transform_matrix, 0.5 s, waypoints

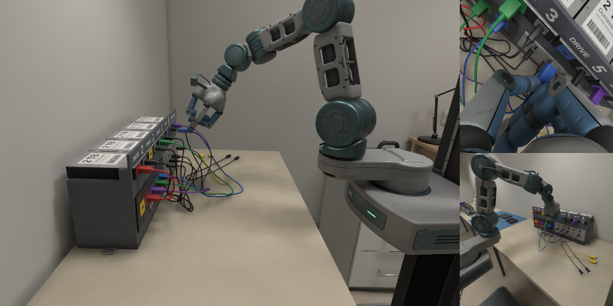R 618 -236 205, 55 3 -84, -7 -100 -7, 0, tips 0 -6 155, -23 0 95, 0 12 157, 16 0 125. Base. Camera 574 665 434, -9 -94 -33, -100 8 3
matrix: 0.835 -0.065 0.547 0.618 -0.094 -0.995 0.025 -0.236 0.543 -0.073 -0.837 0.205; gripper: 0.000; thumb: 0.000 -0.006 0.155; index: -0.023 0.000 0.095; middle: 0.000 0.012 0.157; ring: 0.016 0.000 0.125
base: 0.000 0.000 0.000

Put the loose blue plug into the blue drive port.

matrix: 0.829 -0.076 0.554 0.638 -0.099 -0.995 0.012 -0.240 0.550 -0.064 -0.832 0.204; thumb: 0.000 0.009 0.146; index: -0.024 0.000 0.097; middle: 0.000 -0.008 0.144; ring: 0.020 0.000 0.120
